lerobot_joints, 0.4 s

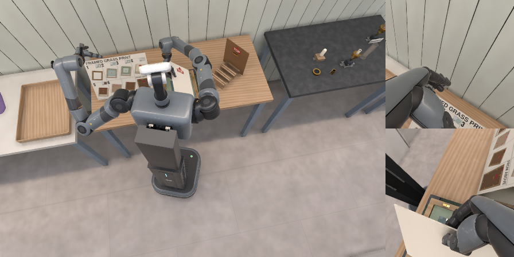R joints 87 6 -99 39 -61 93 130, 464 60 196, -27 -70 -66, -35 71 -61, 0, tips 17 41 123, 24 55 124, 6 54 124, -13 52 121. L joints -27 45 75 126 -107 90 -112, 352 490 470, 63 -40 -67, -41 -90 14, 96, tips 17 13 122, 29 -106 123, 6 -107 125, -18 -107 121. Torso joints 814. Base. Camera -449 -226 1529, 38 6 -92, 17 -99 0
{"right_j1.pos": 87.4, "right_j2.pos": 6.0, "right_j3.pos": -98.8, "right_j4.pos": 39.1, "right_j5.pos": -60.7, "right_j6.pos": 93.0, "right_j7.pos": 129.9, "right_grip.pos": 0, "right_thumb_x.pos": 17.0, "right_thumb_y.pos": 41.2, "right_thumb_z.pos": 123.1, "right_index_x.pos": 24.3, "right_index_y.pos": 55.5, "right_index_z.pos": 124.1, "right_middle_x.pos": 5.6, "right_middle_y.pos": 53.6, "right_middle_z.pos": 124.4, "right_ring_x.pos": -13.0, "right_ring_y.pos": 51.6, "right_ring_z.pos": 120.6, "left_j1.pos": -27.3, "left_j2.pos": 45.0, "left_j3.pos": 74.7, "left_j4.pos": 126.5, "left_j5.pos": -106.6, "left_j6.pos": 89.5, "left_j7.pos": -111.9, "left_grip.pos": 100, "left_thumb_x.pos": 16.8, "left_thumb_y.pos": 12.6, "left_thumb_z.pos": 122.0, "left_index_x.pos": 29.1, "left_index_y.pos": -105.9, "left_index_z.pos": 123.5, "left_middle_x.pos": 5.6, "left_middle_y.pos": -106.9, "left_middle_z.pos": 124.6, "left_ring_x.pos": -18.0, "left_ring_y.pos": -107.0, "left_ring_z.pos": 121.0, "t1.pos": 813.5, "forward.pos": 0.0, "left.pos": 0.0, "turn_left.pos": 0.0}

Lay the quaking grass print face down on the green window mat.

{"right_j1.pos": 86.7, "right_j2.pos": 3.6, "right_j3.pos": -99.5, "right_j4.pos": 35.2, "right_j5.pos": -60.4, "right_j6.pos": 94.0, "right_j7.pos": 129.7, "right_grip.pos": 0, "right_thumb_x.pos": 21.2, "right_thumb_y.pos": 70.4, "right_thumb_z.pos": 108.6, "right_index_x.pos": 23.3, "right_index_y.pos": 38.6, "right_index_z.pos": 116.2, "right_middle_x.pos": 5.6, "right_middle_y.pos": 44.9, "right_middle_z.pos": 119.7, "right_ring_x.pos": -13.1, "right_ring_y.pos": 47.5, "right_ring_z.pos": 118.8, "left_j1.pos": -27.2, "left_j2.pos": 44.9, "left_j3.pos": 74.7, "left_j4.pos": 126.3, "left_j5.pos": -106.6, "left_j6.pos": 89.4, "left_j7.pos": -112.1, "left_grip.pos": 100, "left_thumb_x.pos": 16.8, "left_thumb_y.pos": 12.6, "left_thumb_z.pos": 122.0, "left_index_x.pos": 29.1, "left_index_y.pos": -105.9, "left_index_z.pos": 123.5, "left_middle_x.pos": 5.6, "left_middle_y.pos": -106.9, "left_middle_z.pos": 124.6, "left_ring_x.pos": -18.0, "left_ring_y.pos": -107.0, "left_ring_z.pos": 121.0, "t1.pos": 813.6, "forward.pos": 0.0, "left.pos": 0.0, "turn_left.pos": 0.0}
